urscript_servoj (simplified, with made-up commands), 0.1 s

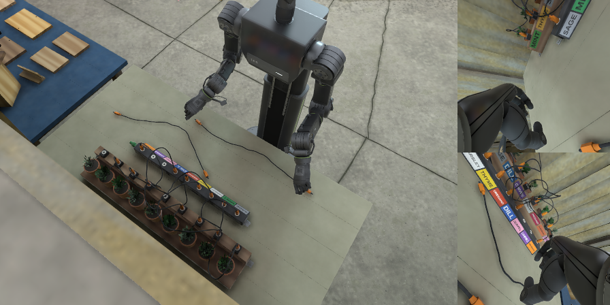R joints -24 13 -15 138 -31 -74 18, 360 -230 106, 14 -37 -92, 98 -6 18, 20, tips 13 16 90, 14 60 92, 5 37 62, -8 33 56, -18 33 50. L joints -18 2 11 132 -21 -72 -9, 371 363 106, -3 51 -86, -98 -17 -7, 15, tips 14 -20 91, 14 -59 92, 6 -37 62, -9 -34 55, -18 -33 50. Torso joints 823. Base. Camera 977 430 1314, -40 -29 -87, -59 81 0
right: servoj([-0.4160, 0.2184, -0.2696, 2.4041, -0.5395, -1.2937, 0.3069])
right: rq_move(193)
right: set_thumb([0.013, 0.016, 0.090])
right: set_index([0.014, 0.060, 0.092])
right: set_middle([0.005, 0.037, 0.062])
right: set_ring([-0.008, 0.033, 0.056])
right: set_little([-0.018, 0.033, 0.050])
left: servoj([-0.3117, 0.0414, 0.1952, 2.3011, -0.3669, -1.2591, -0.1527])
left: rq_move(206)
left: set_thumb([0.014, -0.020, 0.091])
left: set_index([0.014, -0.059, 0.092])
left: set_middle([0.006, -0.037, 0.062])
left: set_ring([-0.009, -0.034, 0.055])
left: set_little([-0.018, -0.033, 0.050])
set_torso([0.823])
set_base([0.000, 0.000, 0.0000])

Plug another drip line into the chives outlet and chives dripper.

right: servoj([-0.5040, 0.2334, -0.3172, 2.3443, -0.6631, -1.2261, 0.2306])
right: rq_move(198)
right: set_thumb([0.014, 0.017, 0.091])
right: set_index([0.015, 0.059, 0.092])
right: set_ring([-0.008, 0.033, 0.055])
left: servoj([-0.4627, 0.1502, 0.1316, 2.2701, -0.4427, -1.1765, -0.0457])
left: rq_move(204)
left: set_thumb([0.014, -0.019, 0.091])
left: set_index([0.014, -0.059, 0.091])
left: set_little([-0.017, -0.033, 0.050])
set_base([0.000, 0.000, -0.0001])
